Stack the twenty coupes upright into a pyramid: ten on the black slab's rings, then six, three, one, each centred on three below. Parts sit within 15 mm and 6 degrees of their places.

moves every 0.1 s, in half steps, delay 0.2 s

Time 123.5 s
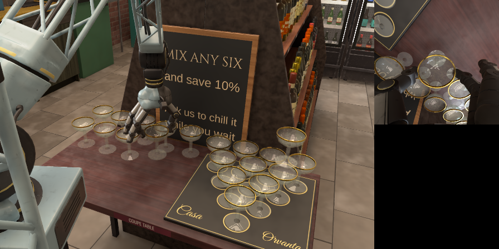C529 R474644504500600500406500466080t500447676i530603673m500550678r470604671e467487432

R585444453499516501500r500494503
R586442452499518501500i500498501
R585442451500518500500
R583442452500518500500
R585448451500516500500
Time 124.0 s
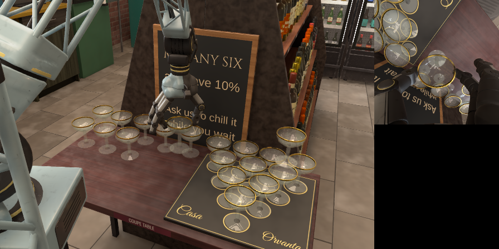C529 R496629492500600500402500480080t500447676i530596676m500550678r470596675e473478416

R590460451500518500500
R595474447499520499500
R596484446497520500500
R595490444499520501500
R598492444500520500500
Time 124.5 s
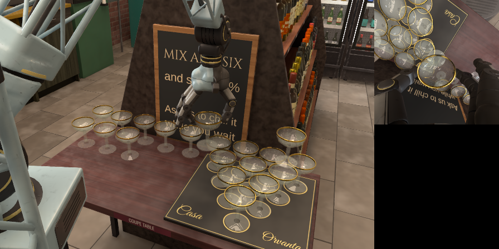C529 R519619478500600500400500497079t500447676i530595676m500550678r470595676e477473403

R596492443500520500500
R596492446499518499500
R596492445499518499500
R593494445499518499500
R588494448500516500500
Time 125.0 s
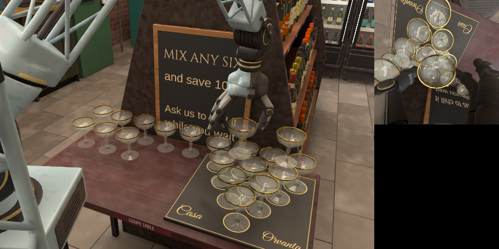C529 R544618464499600500401499514079t500447676i530595676m500550678r470595676e486475395

R567500461501510499500
R544504474
R519502488
hold
hold
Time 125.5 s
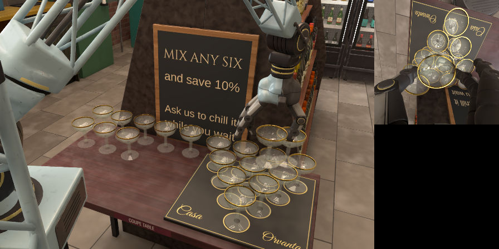C529 R562618454499600500403499524079t500447676i530595676m500550678r470595676e493480390

hold
hold
R499512499
R499528499503500500500
R499536499504500502500
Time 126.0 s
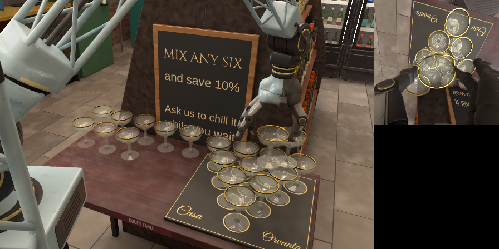C529 R562618453500600500403500523079t500447676i530595676m500550678r470595676e494480390

R501530499
R499520499
R499512499
R500504500
R500500500
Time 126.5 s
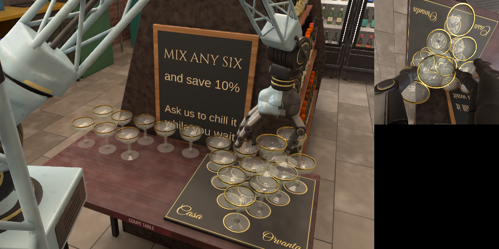C529 R562626453499600502403498523079t500447676i530595676m500550678r470595676e497483391

hold
hold
R499498499t500508499m500487498
Rt500503500m500496500
Rt500499500m500501500
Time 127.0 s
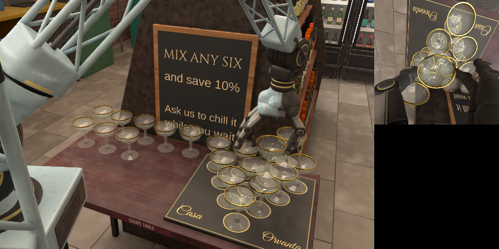C529 R562627453499600502403499523079t500447676i530595676m500550678r470595676e497483391

R500498500
Rt500499500
Rt500499500m500501500
Rt500497501m500503500
Rt500489501i500510495m500507500r500510495
Rt500485501i500517491m500510500r500516491
Rt500487500i500519489m500510500r500517490
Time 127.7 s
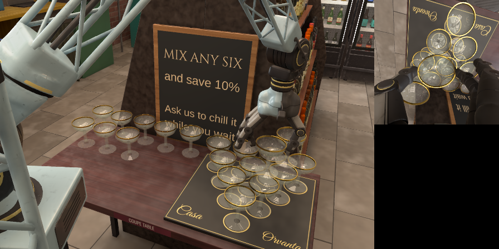C529 R562627453499600502403499523086t500444676i530595676m500553678r470595676e497483391

R500498500t500491499i500521485m500503500r500521485
R500484500t500499499
R499466501t500505499
R494438503t500501500m500497500r500504497
R486422505t500504500i500499501m500491500r500498502
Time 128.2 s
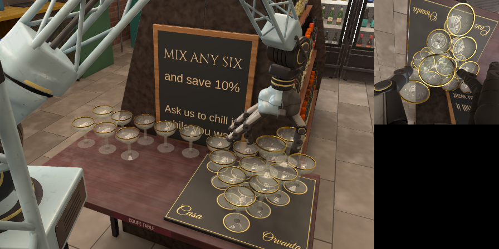C529 R562625453499600502403499523108t500430676i530623659m500562679r470622659e497483391

R459436521500496500500i500501499m500500499r500501500
R432466538500492500500m500499500
R412490549499486501500t500503500m500505500
R405498553497484500500m500503500
R404508552499484499500
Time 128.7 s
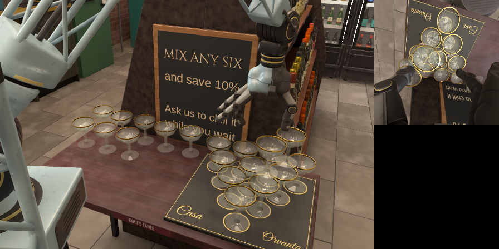C529 R552611459499600502402499519101t500435676i530623658m500558678r470625657e488475389

R405516553500482500500
R408526550500482500500
R408530550500482500500
R407532552500484500500
R408532551499484501500
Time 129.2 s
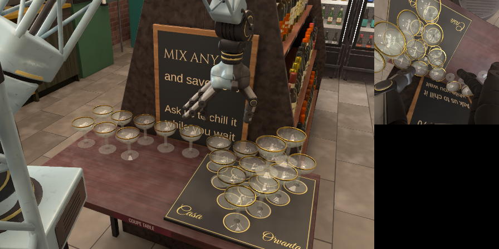C529 R530614471500600501400500505102t500436676i530623658m500561678r470625657e479471396

R410532549499484501500
R408532550500482500500
R407532552501482501500
R408532550501484501500
R410532549500484500500
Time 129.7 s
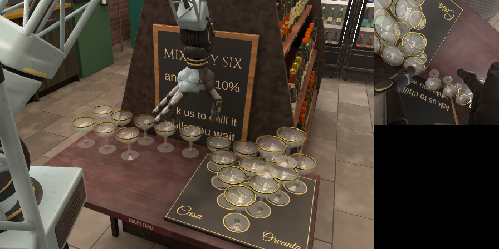C529 R504623485500600501401500489102t500436676i530623658m500561678r470625657e474473406

R407532549500484500500
R405532550500482500500
R408532550500482500500
R408532550500482500500
R408532550500484500500
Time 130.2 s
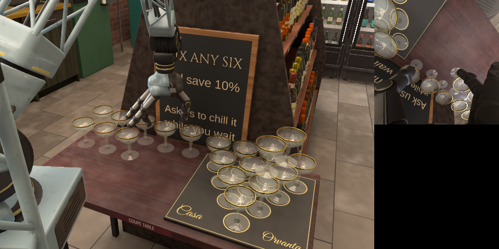C529 R479632498500600500404500473102t500436676i530623658m500561678r470625657e468477419

R408532550500484500500
R410532549500484500500
R411532548500486500500
R417532545501490499500
R437528535503494500500
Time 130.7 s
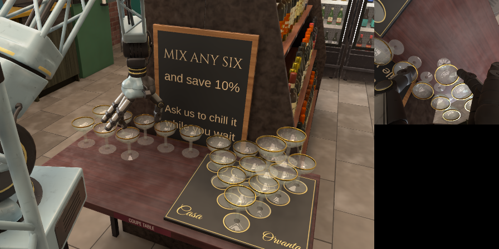C529 R456640511500600499409500459102t500436676i530623658m500561678r470625657e460484433

R462520521
R485510508
hold
hold
hold
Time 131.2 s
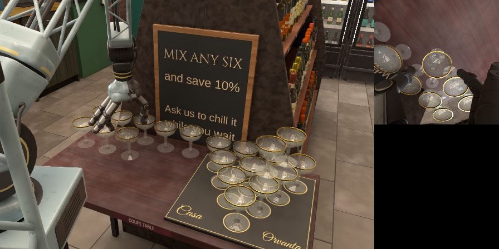C529 R444646518500600500410500456102t500436676i530623658m500561678r470625657e454489442

R500526500t500502500m500498500e494514514
R499550501t500503500i500501499m500497500
R497556500t500506500i500499501m500491500r500497502
R500544500t500499500i500501498m500499500r500499500
R500524497t500500499i500502498r500501499
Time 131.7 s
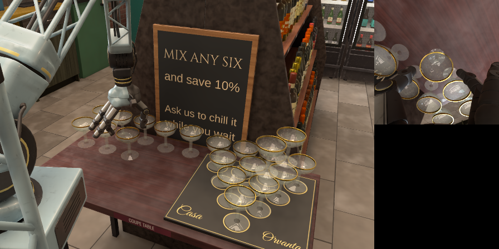C529 R444653518500600500410500456098t500438676i530623659m500559678r470625657e454492445

Rt500499500i500503497
Ri500505496m500502500
hold
Rt500502500i500502498m500498500
Rt500506500m500495500
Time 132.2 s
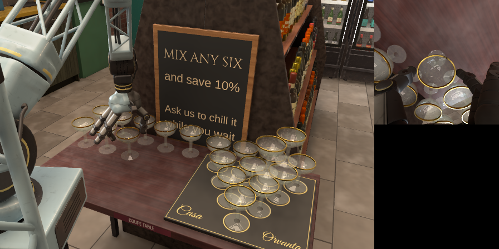C529 R444657518500600500410500456097t500438676i530622659m500558678r470625656e454496448

Rt500509500m500491500
Rt500511500m500490500
Rm500495500
Rt500495500m500499500
Rt500499500i500498502m500492499r500497502
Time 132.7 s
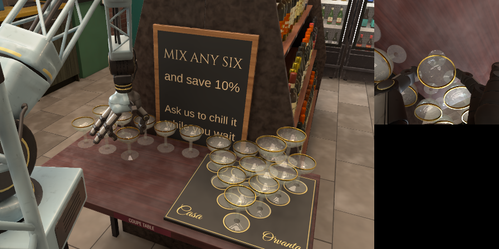C529 R444657518500600500410500456082t500446676i530624657m500551678r470625656e454496448

Rt500504499i500493506m500484498r500493506
Rt500510499m500481497r500493506
R500496500i500492506m500484498r500492506
R500482500t500513499i500492506m500482498r500492506
R506464497i500492506r500492506
R525446486t500512499i500492505m500483498r500492505
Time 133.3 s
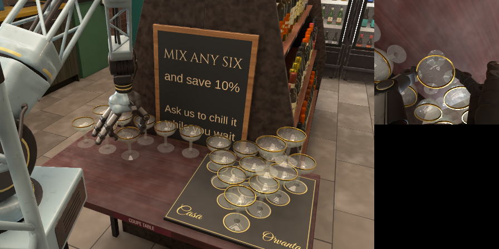C529 R444657518500600500410500456080t500445676i530617663m500547678r470617663e454496448

R548436473t500511500i500492505r500492505
R573438461i500493505r500492505
R586448455i500492504r500492505
R592456452i500496502r500492504
R593458451i500500499r500494503
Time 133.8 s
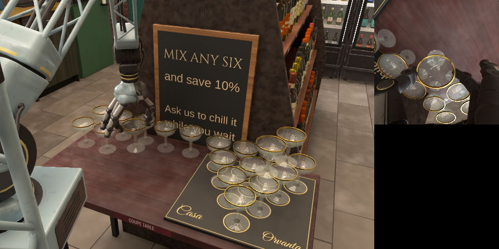C529 R453644513500600501410501456079t500445676i530606671m500548678r470605671e458487438

R596456454i500497501r500496502
R596456457r500496502
R596456460497500500500i500494503r500497501
R596458460
R598458463
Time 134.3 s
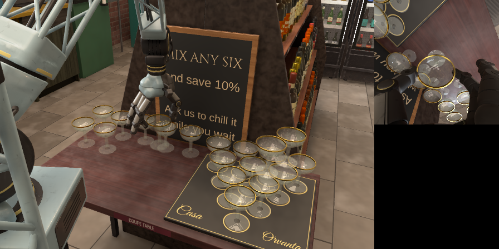C529 R477633501500600501410500456079t500445676i530599674m500548678r470597676e469479422

R600458464
R600460464
R601464466
R604472469
R606482469
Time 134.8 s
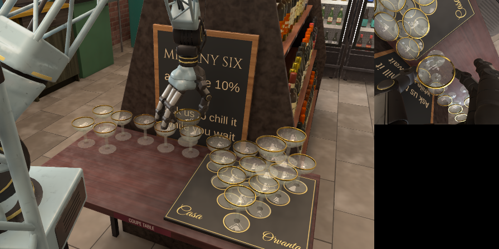C529 R503623491500600500410500456079t500446676i530596676m500548678r470594676e478477409

R608490470
R609490472
R610488476
R609490477
R606492480500498497500
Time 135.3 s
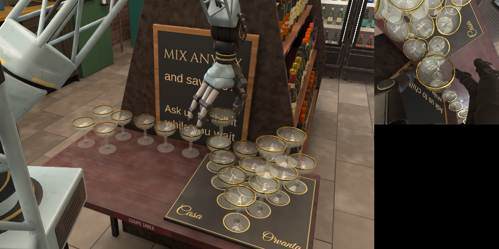C529 R530618483499600500410499456079t500445676i530596676m500547678r470594676e488480401

R600494483
R577496487
R551502491
R521502497
R506500500
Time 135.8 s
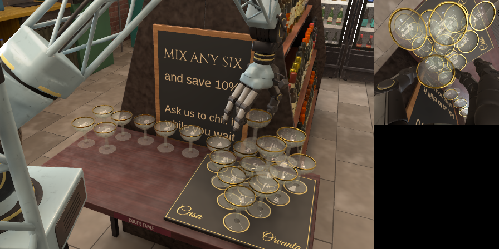C529 R555617479500600500411500455079t500445676i530596676m500547678r470594676e499488398

hold
hold
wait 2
R499496501
hold
hold
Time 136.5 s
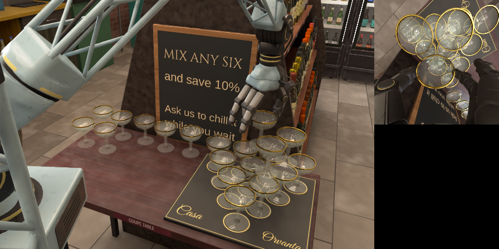C529 R559618478500600500411500455079t500445676i530596676m500547678r470594676e500490398

hold
R497514497
R495530494500500503500
R496538496
R499534499
R497524500
R497514500
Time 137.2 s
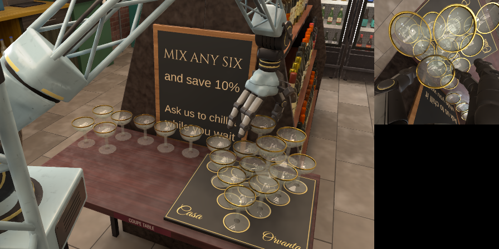C529 R559623478499600500411499455079t500445676i530596676m500547678r470594676e502492398

R500504500
hold
hold
hold
R499500499t500505500m500492499
